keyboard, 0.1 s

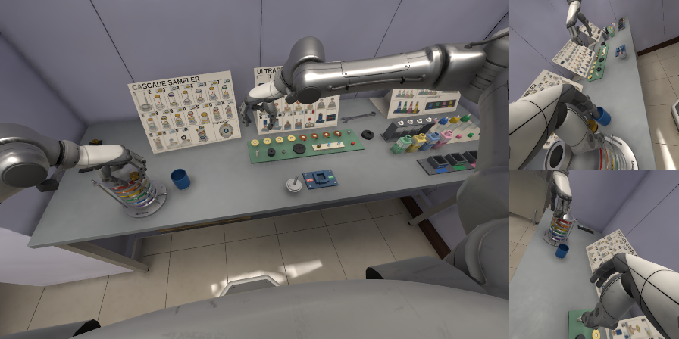R 13 411 480, 0 100 0, -93 0 36, 57, tips 13 14 134, 25 88 136, 7 88 135, -11 44 71. L -366 474 310, 0 100 0, -74 0 -67, 32, tips 15 -28 134, 25 -75 135, 7 -79 137, -11 -43 71. Base. Camera 1483, 0 81 59, 100 0 0

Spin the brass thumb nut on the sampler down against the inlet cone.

R> x1 L> d6 f1 w10 x3 middle 0 1 -1
